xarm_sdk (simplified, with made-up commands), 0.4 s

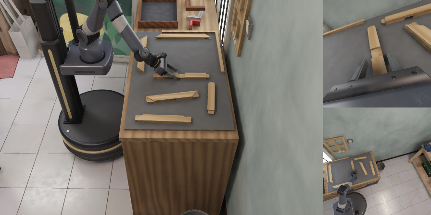R 582 -253 40, 81 0 -59, 1 -100 0, 58. Base. Camera 550 -1663 1253, -2 69 -73, 100 2 -1
arm.set_servo_cartesian([581.5, -252.6, 40.1, 180.0, -53.6, 0.3])
arm.set_gripper_position(449)
base.move(0.0, 0.0, 0.0)

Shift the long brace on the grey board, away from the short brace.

arm.set_servo_cartesian([589.1, -252.9, 31.3, 180.2, -53.7, 0.2])
base.move(-0.1, -0.1, 0.0)
